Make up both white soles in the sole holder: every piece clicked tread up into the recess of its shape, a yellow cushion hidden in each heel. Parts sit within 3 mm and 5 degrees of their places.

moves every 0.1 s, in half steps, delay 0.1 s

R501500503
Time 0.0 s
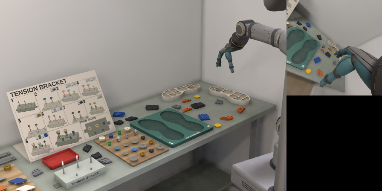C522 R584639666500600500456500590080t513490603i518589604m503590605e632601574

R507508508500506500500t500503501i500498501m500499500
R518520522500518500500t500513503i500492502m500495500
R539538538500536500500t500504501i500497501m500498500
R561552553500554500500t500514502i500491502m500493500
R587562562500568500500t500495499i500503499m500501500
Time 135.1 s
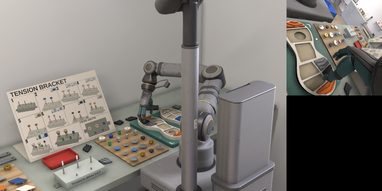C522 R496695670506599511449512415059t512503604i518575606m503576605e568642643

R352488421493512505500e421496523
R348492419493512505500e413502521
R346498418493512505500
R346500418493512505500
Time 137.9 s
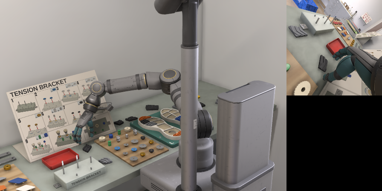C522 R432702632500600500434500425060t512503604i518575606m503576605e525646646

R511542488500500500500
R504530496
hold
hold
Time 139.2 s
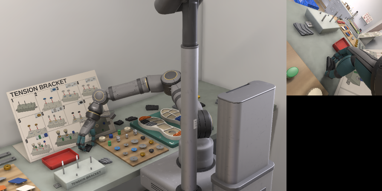C522 R435709629500600500435500424038t512512605i518564606m503563606e526648647

Rt501512498i499494499m500498499
hold
Rt500511498i500491499m500495499
hold
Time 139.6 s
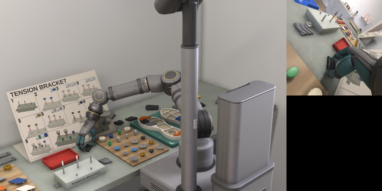C522 R435710629500600500435500424037t513514604i517565605m503564605e526648647

hold
R502478501
R506456505500502500500
R524432523500508500500
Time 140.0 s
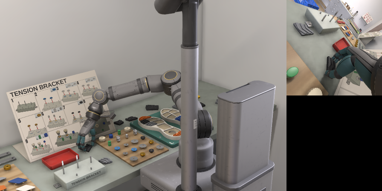C522 R435709629500600500435500424037t512514604i518563606m503563605e526647647

R545422548500516500500
R572426574500526500500
R593434596500534500500e605464497
R606450609500538500500
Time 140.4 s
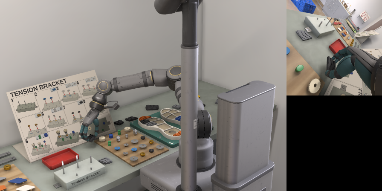C522 R440699635500600500430500429037t512514604i518563606m503563605e533641647

R611462617498540499500
R611474614498538499500
R602482605498536499500
R584496587501530498500
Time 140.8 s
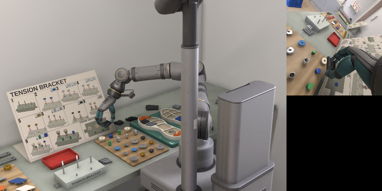C522 R456692652500600500417500445037t512514604i518563606m503563605e551637645

R565504566501524498500
R539506542
R520504522
hold
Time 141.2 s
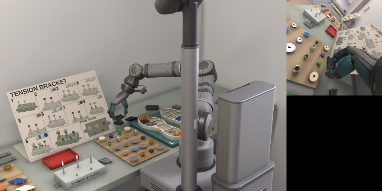C522 R468691664500600500409500458037t512514604i518563606m503563605e560637643

hold
hold
hold
B500497500
B498488500
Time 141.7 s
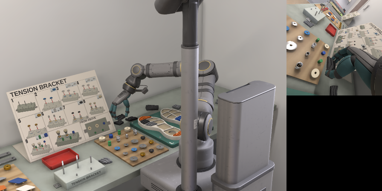C522 R469692665500600500409500458037t512514604i518563606m503563605e560637643

B496475500
B493461500
B492449500
B490440500
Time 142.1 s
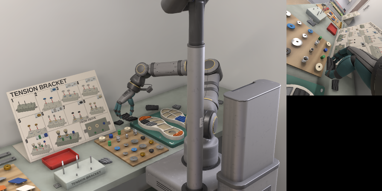C522 R476692669501600500409501458037t512514604i518563606m503563605e568637647

B489435500
B489433500
B489433500
B490437499
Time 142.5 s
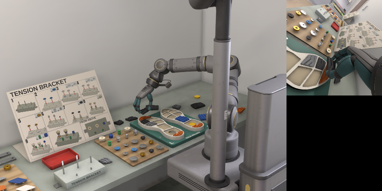C522 R498691682500600500409500458037t512514604i518563606m503563605e589636660

B491445499
B493455500
Rt499511498 B495467500
B497481500
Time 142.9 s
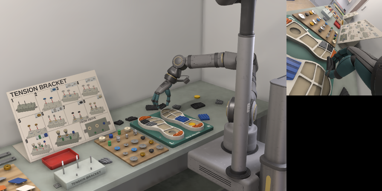C522 R518691693500600500409500458037t512514604i518563606m503563605e609637671

hold
hold
hold
Rt502512499
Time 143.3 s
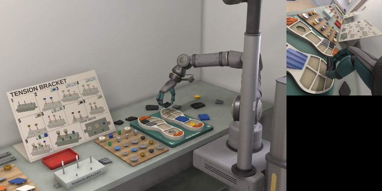C522 R522692696500600500409500458037t511514604i518563606m503563605e613637674

hold
hold
hold
hold
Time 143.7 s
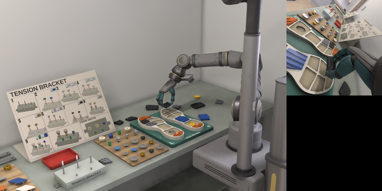C522 R522692696500600500409500458037t511514604i518563606m503563605e613637674

hold
R499532497501504503500
R501562494502508505500
R501568494
R502550496
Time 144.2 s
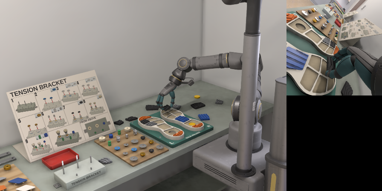C522 R522697695499600500408499461037t511514604i518563606m503563605e614637674

R499526497499502502500
R500514500
hold
hold
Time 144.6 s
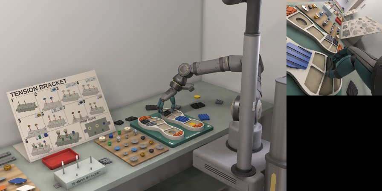C522 R522702695498600500408498462037t511513605i518563606m503563605e615639675

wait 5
Rt501506499i500496499m500498499
Rt500501500i500499500m500499500
R500500500t500499500i500501500m500501500
Rt500499500i500502500m500502500
Rt500498500i500502500m500503500
Rt500497500i500503500m500503500
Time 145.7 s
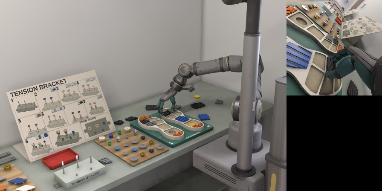C522 R522702695498600500408498462041t511511605i518565606m503564605e615639675

Rt500496500i500504500m500504500
Rt500498500
Rt501500500
hold
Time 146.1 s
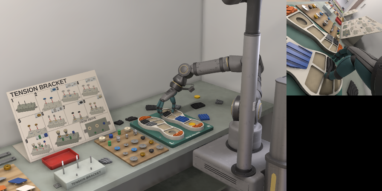C522 R522702695498600500408498462048t511508605i518569606m503568605e615639675

R498492499504500493500t501501500
R498478499507500481500
R502468501509500473500
R511468505508500475500
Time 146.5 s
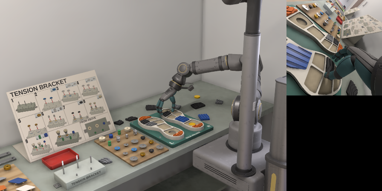C522 R522700695503600502408503462048t512509605i518569606m503569605e614638674

R523478512506500483500
R537490516
R538504517
R528518512
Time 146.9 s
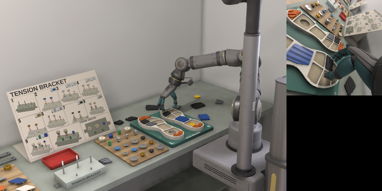C522 R526697697512599505408513462048t512509605i518569606m503569605e611633672

R514528507
R503532504
R501528503
R501524503
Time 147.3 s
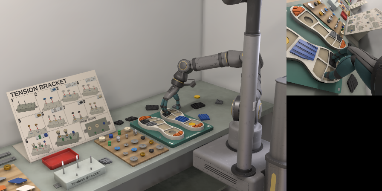C522 R528700698511599505408513462047t512509605i518569605m503568605e613633672

R501524503
R503520504m500502500
R503512504
R503498504501500494500m500503501
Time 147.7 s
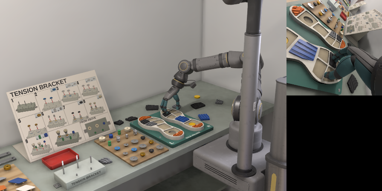C522 R528700697510599505408511462046t512509605i518568605m503568605e613634673

R503492504i500502501
R502490501i499502501m501502501
R500492500i499501500
hold
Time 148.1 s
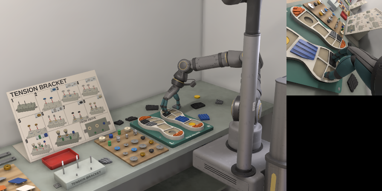C522 R528700698512599505408513462049t512509605i518570606m504570606e613634672

Ri500499500m500499500
hold
R501498503500502500500
R509488513500508500500
R520478530499518502500e517498493
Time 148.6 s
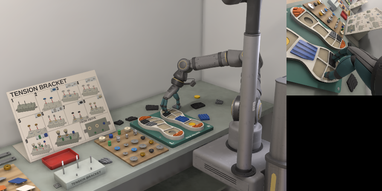C522 R528699698513599505408514462048t512509605i517569606m504570606e613633672

R539470560500532504500
R558472585499548506500
R576476612499562506500
R586482626499572506500
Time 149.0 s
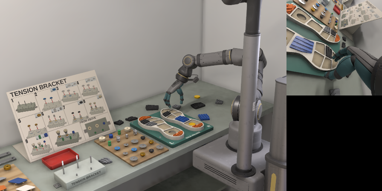C522 R534695707511599503403512479048t512509605i517569606m504570606e616632670

R593486636501576507500
R595490640501578507500
R597496641503578508500e517506497
R597500641503580508500e510510503
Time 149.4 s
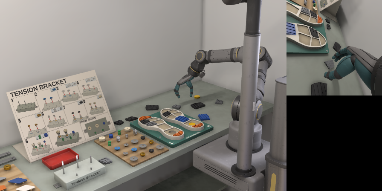C522 R548693727508600498402508519048t512509605i517569606m504570606e620631668

R598506639505580507500e503514508
R594510637505580507500
R589514630506574505500
R581518619506568505500
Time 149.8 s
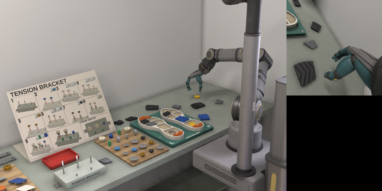C522 R563694749503600497419504558048t512509605i517569606m504569606e621633669

R566526596505554503500
R547530571505540503500
R528526543504524500500
hold
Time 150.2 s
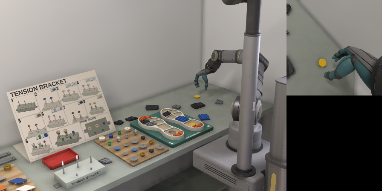C522 R573698764500600499438501579048t512509605i517569606m504569606e618637672

hold
hold
hold
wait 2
R498500499
